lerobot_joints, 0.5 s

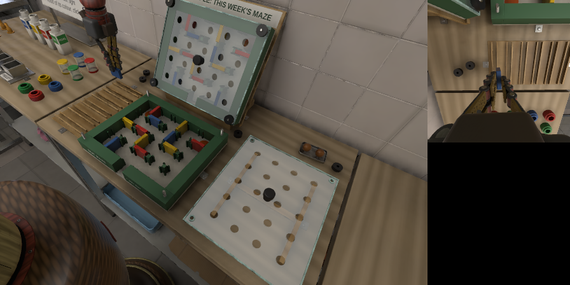R joints -44 41 26 60 0 52 124, 556 508 981, 0 0 -100, -99 -17 0, 12. Torso joints 332. Base. Camera 220 -294 1453, 51 41 -76, 67 -74 5
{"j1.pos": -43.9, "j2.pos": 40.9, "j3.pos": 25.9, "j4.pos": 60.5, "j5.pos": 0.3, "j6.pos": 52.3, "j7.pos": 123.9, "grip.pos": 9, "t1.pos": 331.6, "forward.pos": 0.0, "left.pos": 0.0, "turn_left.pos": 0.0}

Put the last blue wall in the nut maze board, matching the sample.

{"j1.pos": -38.4, "j2.pos": 22.7, "j3.pos": 34.7, "j4.pos": 80.2, "j5.pos": 0.0, "j6.pos": 42.3, "j7.pos": 97.2, "grip.pos": 6, "t1.pos": 331.6, "forward.pos": 0.0, "left.pos": 0.0, "turn_left.pos": 0.0}
